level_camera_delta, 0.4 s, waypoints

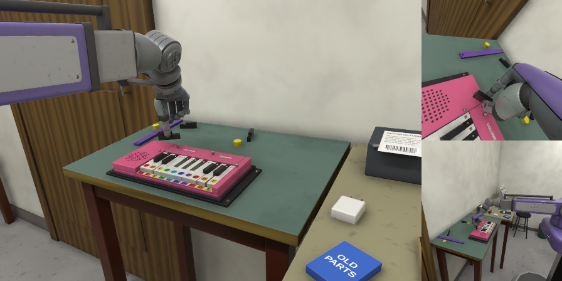R -125 275 776, -2 100 -2, -1 2 100, 0, tips 18 40 123, 20 61 122, 6 36 87, -9 32 78, -19 32 71. Base. Camera 1214, -3 37 93, 100 7 0

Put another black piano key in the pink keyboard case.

R545501430499427501500t501511496i500492498m500500500r500500499l500500500 B500500500
